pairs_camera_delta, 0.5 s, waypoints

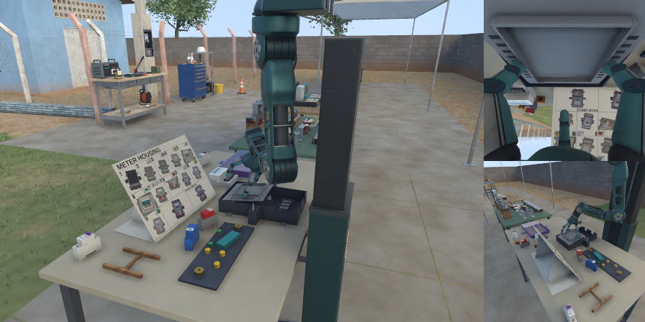R 1 91 1367, -42 79 45, -72 1 -70, 127, tips 0 -76 152, 64 37 152, -57 33 154. Base. Camera 646, 0 -94 -34

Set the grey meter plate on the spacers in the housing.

position x=+1 y=+0 z=-1 rotation rx=+0.0 ry=+0.1 rz=+0.0 grip=-49 thumb thumb_x=+0 thumb_y=+18 thumb_z=+2 index index_x=-22 index_y=-15 index_z=+2 middle middle_x=+16 middle_y=-10 middle_z=+1 | base forward=+0 left=+0 turn_left=+0.0
